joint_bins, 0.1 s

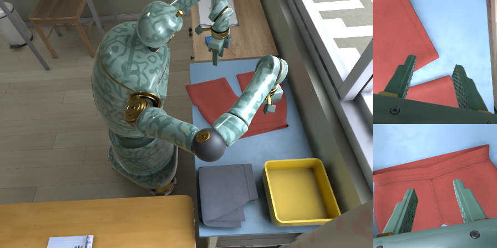R joints 140 41 -97 95 156 -125 -6, 568 -209 937, -1 -1 -100, -97 -25 1, 50. L joints 141 31 -89 118 156 -112 100, 440 88 927, 0 0 -100, 43 90 -1, 50. Torso joints 100. Base. Camera 370 -754 1695, -6 55 -83, 100 2 -6

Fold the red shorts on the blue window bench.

125 125 129 123 125 129 125 116 122 127 130 119 125 122 112 117 128 128 128 128
